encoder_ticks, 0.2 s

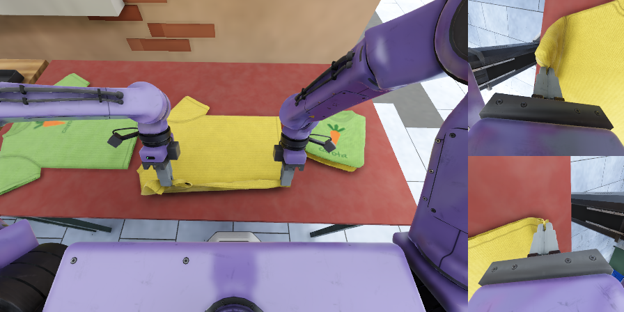R joints 146 -7 13 121 23 -60 -63, 319 -153 54, -46 1 -89, -89 2 46, 4. L joints 128 49 47 128 -24 -95 -3, 299 181 105, -45 1 -89, 89 -2 -45, 4. Torso joints 692. Base. Head 0 62. Camera 115 0 589, 47 0 -88, 0 -100 0
3713,1969,2197,3421,2315,1362,1327,4,3504,2607,2585,3500,1777,962,2011,4,692,0,0,2048,2049,2752

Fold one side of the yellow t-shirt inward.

3698,1967,2188,3381,2332,1311,1338,4,3495,2565,2597,3409,1838,916,1981,3,691,0,0,2048,2048,2753
